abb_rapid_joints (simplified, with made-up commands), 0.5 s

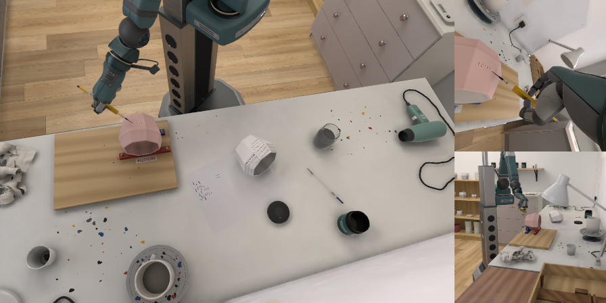R joints 93 23 125 -20 -25, 30 -549 185, -27 -28 -92, 29 -94 20, 3, tips 18 31 106, 19 55 108, 6 42 69. Torso joints 609. Base. Camera 515 -713 891, -15 37 -91, 78 61 12
MoveAbsJ [93.1,23.3,124.6,-19.9,-25.2], v10, fine, tool0;
g_MoveTo 3.1;
Set_thumb [18.1,30.5,106.2];
Set_index [18.9,55.0,107.6];
Set_middle [5.8,42.2,69.0];
Set_torso [609.5];
Set_base [0.0,0.0,0.0];

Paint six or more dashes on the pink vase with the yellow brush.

MoveAbsJ [92.6,23.6,123.7,-19.3,-25.3], v20, fine, tool0;
g_MoveTo 1.4;
Set_thumb [17.9,32.0,105.7];
Set_index [19.2,52.9,106.5];
Set_middle [5.7,42.3,69.3];
Set_base [-0.3,0.0,0.0];
